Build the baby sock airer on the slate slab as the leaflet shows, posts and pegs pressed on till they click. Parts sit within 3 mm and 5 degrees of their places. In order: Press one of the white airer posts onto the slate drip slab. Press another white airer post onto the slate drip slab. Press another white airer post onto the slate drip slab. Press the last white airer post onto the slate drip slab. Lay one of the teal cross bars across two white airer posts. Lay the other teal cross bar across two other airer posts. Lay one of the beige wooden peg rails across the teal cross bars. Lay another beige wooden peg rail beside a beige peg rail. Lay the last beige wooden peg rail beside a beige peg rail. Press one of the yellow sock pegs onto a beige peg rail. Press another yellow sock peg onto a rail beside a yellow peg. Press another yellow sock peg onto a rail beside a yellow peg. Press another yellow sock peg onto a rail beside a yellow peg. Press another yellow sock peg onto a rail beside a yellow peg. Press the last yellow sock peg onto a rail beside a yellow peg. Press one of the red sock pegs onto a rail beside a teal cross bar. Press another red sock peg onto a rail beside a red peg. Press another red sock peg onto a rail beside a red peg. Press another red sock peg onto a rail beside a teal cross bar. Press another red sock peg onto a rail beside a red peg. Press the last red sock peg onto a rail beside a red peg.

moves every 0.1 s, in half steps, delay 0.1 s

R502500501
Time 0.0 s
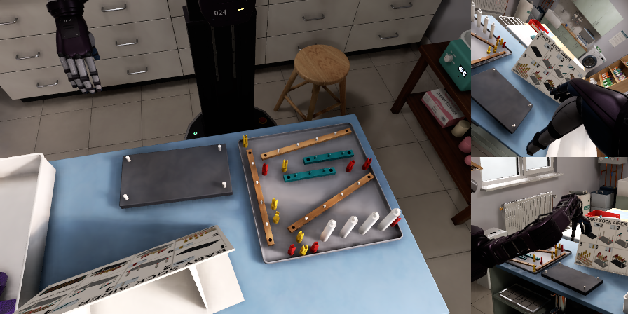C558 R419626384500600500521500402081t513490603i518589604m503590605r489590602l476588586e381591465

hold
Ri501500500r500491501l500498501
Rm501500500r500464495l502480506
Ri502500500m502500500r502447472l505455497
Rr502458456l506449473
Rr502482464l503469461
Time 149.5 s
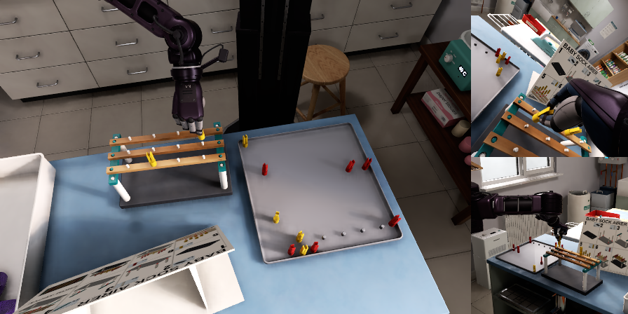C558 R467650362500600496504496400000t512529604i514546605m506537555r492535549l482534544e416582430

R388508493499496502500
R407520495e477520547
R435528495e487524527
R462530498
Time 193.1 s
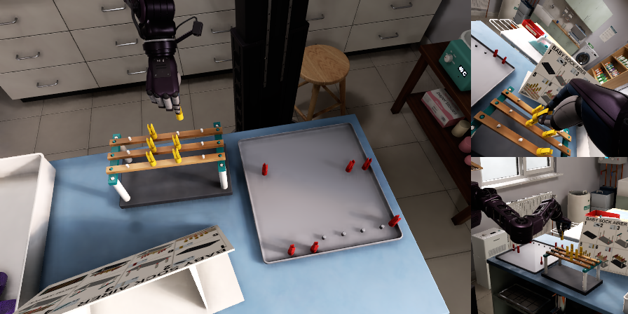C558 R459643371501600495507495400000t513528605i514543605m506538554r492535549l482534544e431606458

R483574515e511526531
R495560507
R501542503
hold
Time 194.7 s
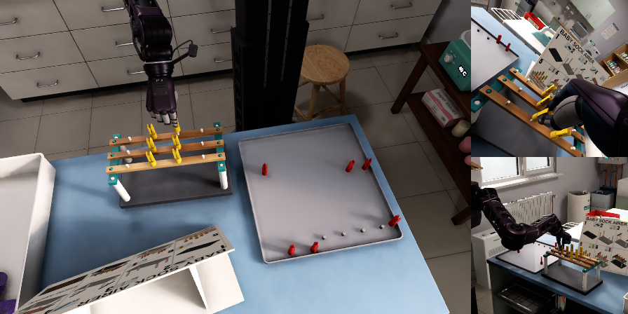C558 R457656373501600496507496400000t513528605i514544606m506538554r492535549l482534544e432610461

R506506496
R505510498
R504510500
R502510501
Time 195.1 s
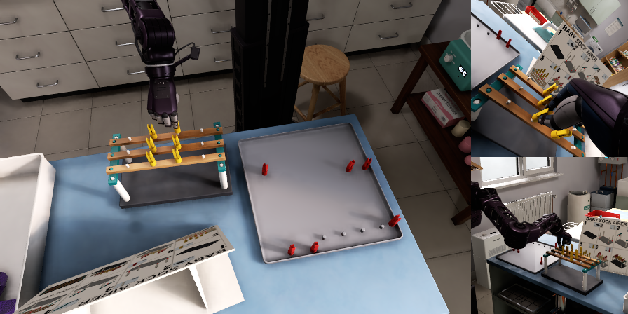C558 R457657372498600499506500400000t513528605i514544606m506538554r492535549l482534544e432609459

R502512501
R503512499t501512496
R503512499
R503510499
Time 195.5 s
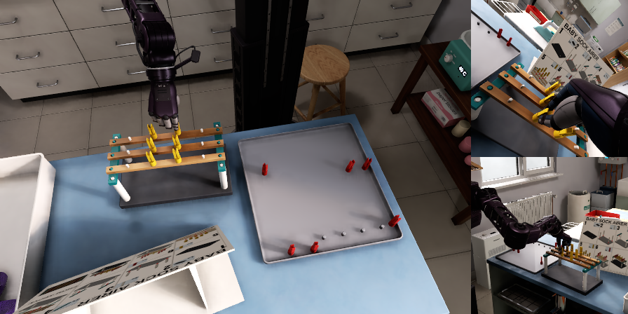C558 R457659372498600499506499400000t513528605i514544606m506538554r492535549l482534544e432610458

R503510499
R502512501
R502514501
R502516501e503510499
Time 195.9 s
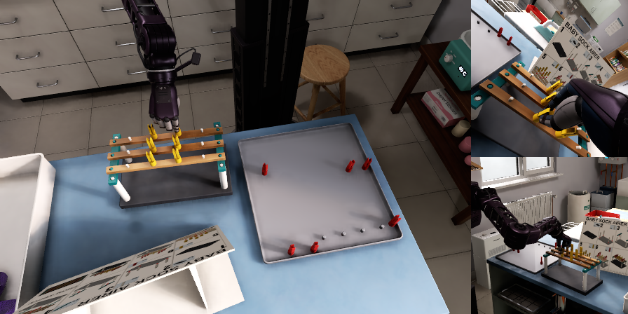C558 R457661372498600499506499400000t512529605i514544606m506538554r492535549l482534544e432610458

R503518499e503512499
R503518499e503510499
R502520501e503506499
R503522499e503506499
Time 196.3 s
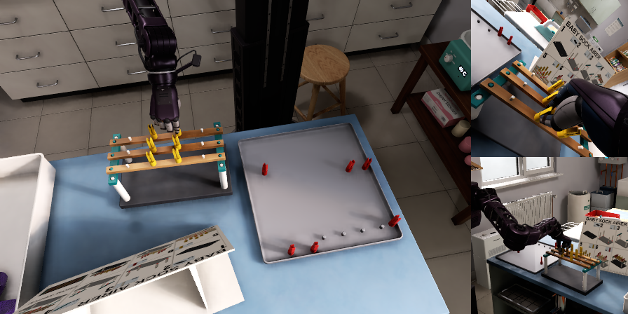C558 R457662372498600499506499400000t512530604i514544606m506538554r492535549l482534544e432611458

R502500496t502509498i502491497e498496499
R501500498e500498500
hold
hold
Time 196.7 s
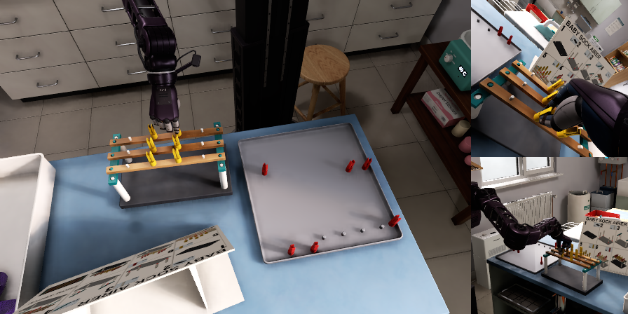C558 R457662372498600500506500400000t512527605i515543605m506538554r492535549l482534544e432611458

Rt501512497i500494498
hold
Rt500508498i500495498
Rt501502500i501498500
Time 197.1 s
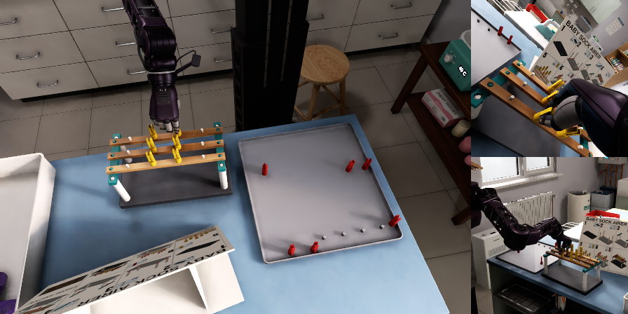C558 R457662372498600499506500400000t511528605i514544606m506538554r492535549l482534544e432611458

R503498499t501498500i501500500
R502496501t501496500i501503501
R504492502t501495499i500506500
R504488502t500490499i498518500m500499504r500500502l500499503
R504480500t500495499i498513499m500500505r500500503
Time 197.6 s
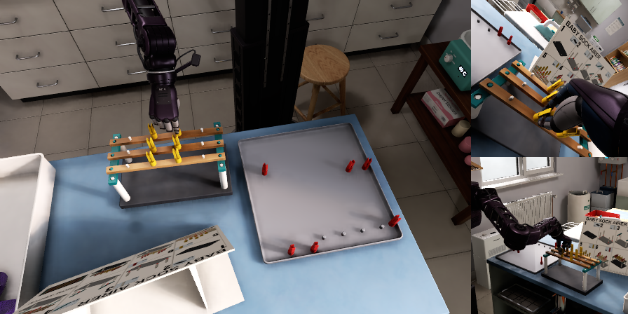C558 R457661373498600499506499400007t513523605i515547607m506538554r492535549l482534544e432610459

R505466498t500500499i498507498m500500505r500499503
R510450491501504498500t500503500m500500505r500500502l500500501
R524434477501512498500m500499503r500500502l500500501e492490467
R541434463500522496500i500499500m499500502l500500501
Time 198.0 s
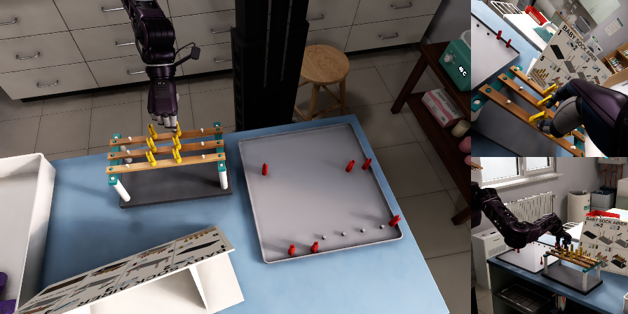C558 R458654372499600500505500400014t512521604i513557605m506537561r492535552l482533547e431608456

R559450446499530493500r500500502l500500501e491480410
R570474434499538493500m500500501l501500501e492452382
R579498428499540493500m500500501l501500501e502440363
R581516427497542492500r500499501e516438355
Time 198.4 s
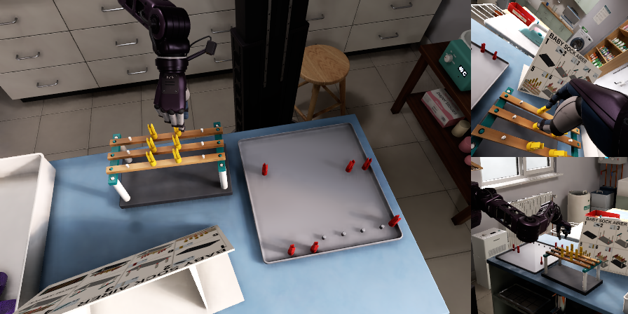C558 R469645361503600499484499401013t512522605i513557605m505537562r492535554l482533549e430601435

R581528429495542491500l500500501
R580536431495542491500
R579540433495542491500
R580546431495544491500
